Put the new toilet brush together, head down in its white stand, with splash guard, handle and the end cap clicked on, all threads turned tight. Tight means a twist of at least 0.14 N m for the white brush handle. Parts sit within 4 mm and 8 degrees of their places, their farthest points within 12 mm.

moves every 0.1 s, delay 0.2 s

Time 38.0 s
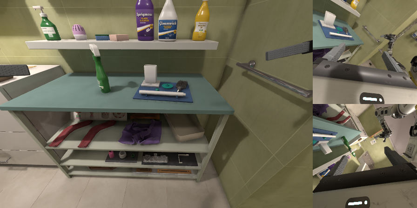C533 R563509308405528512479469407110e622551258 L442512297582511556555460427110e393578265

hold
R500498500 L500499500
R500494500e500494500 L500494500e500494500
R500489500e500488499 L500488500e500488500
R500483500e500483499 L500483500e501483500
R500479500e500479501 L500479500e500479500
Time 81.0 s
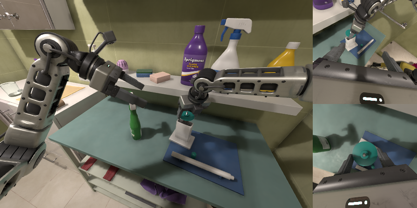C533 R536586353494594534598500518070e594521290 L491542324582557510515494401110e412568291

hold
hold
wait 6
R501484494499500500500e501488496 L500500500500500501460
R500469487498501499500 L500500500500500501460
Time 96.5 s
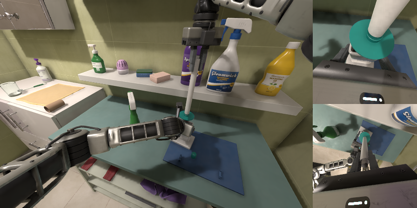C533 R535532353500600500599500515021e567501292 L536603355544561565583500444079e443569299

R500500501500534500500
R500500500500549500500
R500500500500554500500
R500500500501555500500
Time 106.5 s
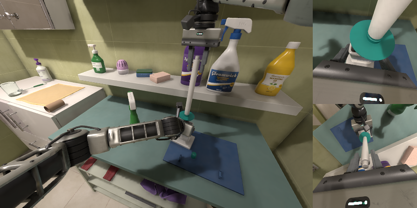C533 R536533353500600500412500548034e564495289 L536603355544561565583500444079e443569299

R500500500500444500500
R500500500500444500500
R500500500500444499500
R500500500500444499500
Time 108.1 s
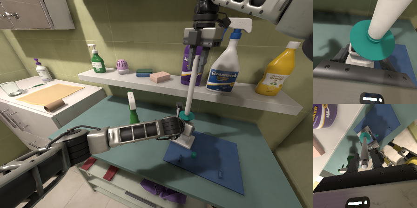C533 R535533353500600500557500418034e566500292 L536603355544562565583500444079e443569299

R500500500500556500500
R500500500500556500500
R500500500501556500500e500494498
R500500500501556500500
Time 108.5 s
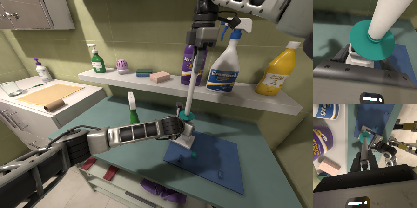C533 R536533353500600499497499400021e566500292 L536603355544562565583500444079e443569299

R500500500501556500500
R500500501500556500500
R500500501500556500500
R500500500501556500500
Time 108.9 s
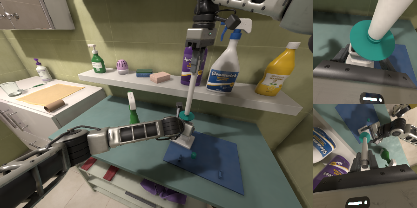C533 R535533353500600500424499435021e566498291 L536603355544562565583500444079e443569299

R500500500501556500500e498493496
R500500501501556500500
R500500501500556499500
R501500500500556499500
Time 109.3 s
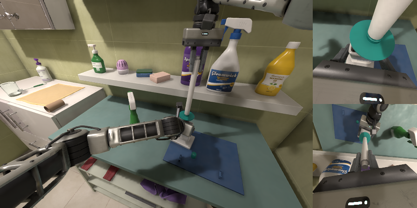C533 R535533353499600499401499511021e565496290 L536603355544562565583500444079e443569299

R501500500501556499500
R501500500501556499500
R500500500500556499500
R500500500500556499500
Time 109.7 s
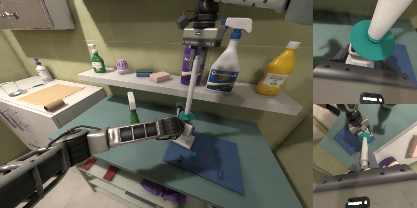C533 R535533353499600500441500581021e564495289 L536603355544562565583500444079e443569299

R500500500500556499500e495493496
R501500500500557500500
R501500500500557499500
R500500500500552499500
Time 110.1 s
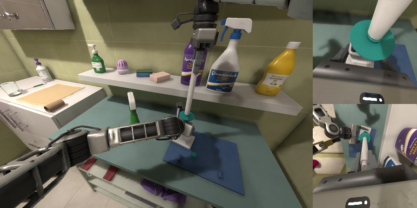C533 R535533353499600500519500598021e563493288 L536603355544562565583500444079e443570299

R500500500500533499500
hold
hold
hold
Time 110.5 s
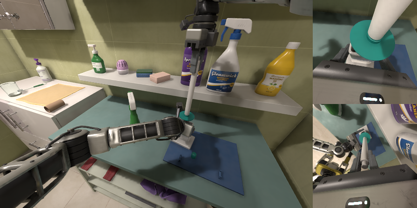C533 R535533353499600500572501570021e562492287 L536603355544562565583500444079e443569299

R500500500500477499513
R500500500500454499500
R501500500500445499500
R500500500500445500500
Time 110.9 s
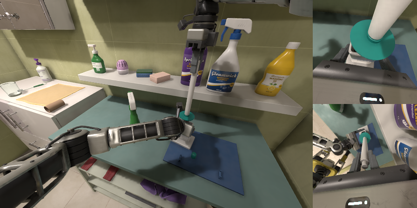C533 R535533353500600500555500584034e562492287 L536603355544562565583500444079e443569299

R500500499500444500500
R500500500500444500500
R500500500500444499500e500503502
R500500500500444499500
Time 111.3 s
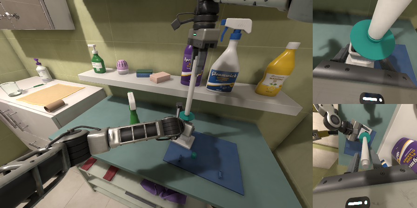C533 R536533353500600500476500597034e564494288 L536603355544562565583500444079e443569299

R499500500500444500500
R500500500500444500500
R500500500500444500500
R500500500500444499500
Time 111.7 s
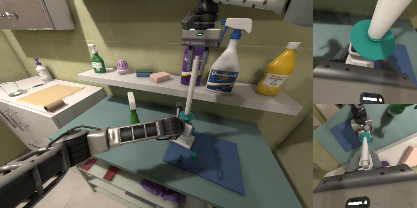C533 R535533353500600500412500548034e565495289 L536603355544562565583500444079e443569299

R500500500500444499500
R500500500500444500500e500501501
R500500500500444500500
R500500500500444500500
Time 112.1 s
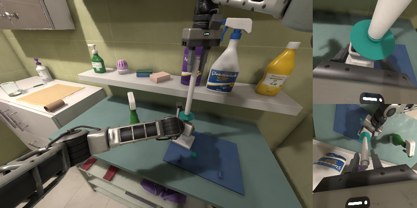C533 R535533353500600500405500468034e566497290 L536603355544562565583500444079e443569299

R500500500500444500500
R500500500500444499500
R500500500500444499500
R500500500500444500500
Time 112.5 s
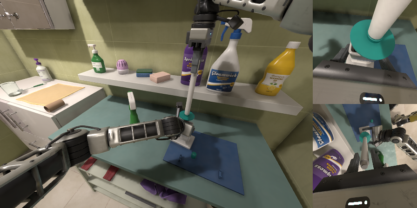C533 R535533353500600500459500409034e566498291 L536603355544562565583500444079e443569299

R500500500499444500500
R500500500499447499500
R500500500500466500500
hold
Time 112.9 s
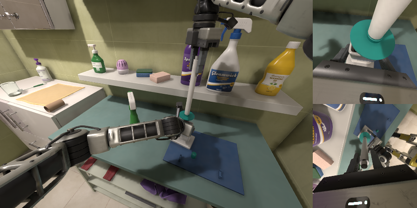C533 R535533353500600500539500408034e567500292 L536603355544562565583500444079e442569299

hold
hold
R500500500500523500481
R500500500500546500500e498494498
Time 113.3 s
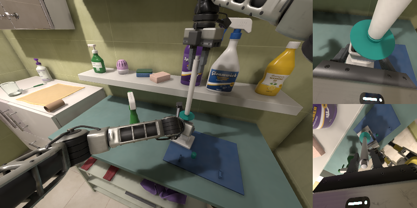C533 R536533353500600500557500418034e567501292 L536603355544562565583500444079e443569299

R499500500500555500500
R500500500500556500500
R500500500500556500500
R500500500500556500500
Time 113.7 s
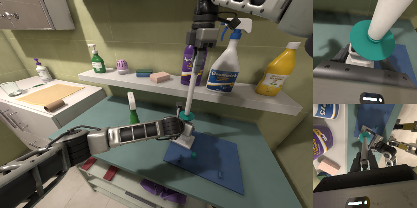C533 R535533353500600500497500400021e566499291 L536603355544562565583500444079e443569299

R500500500500556500500
R500500500500556500500
R500500500500557500500
R500500500500556500500e497493496
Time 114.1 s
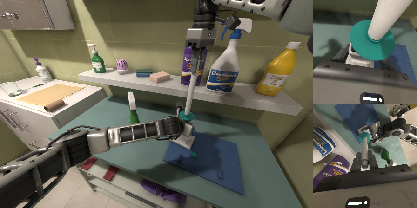C533 R535533353499600500425499434021e566498291 L536603355544562565583500444079e443569299

R500500500500556500500
R500500500500556499500
R500500500500556499500
R500500500500556500500
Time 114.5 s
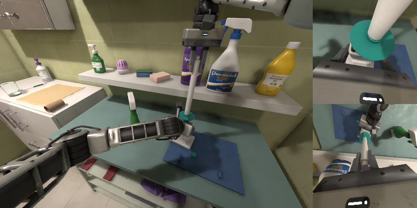C533 R535533353499600500401500511021e565496290 L536603355544562565583500444079e443569299

R501500500500556500500
R500500500500556500500
R500500500500557500500
R500500500500557500500
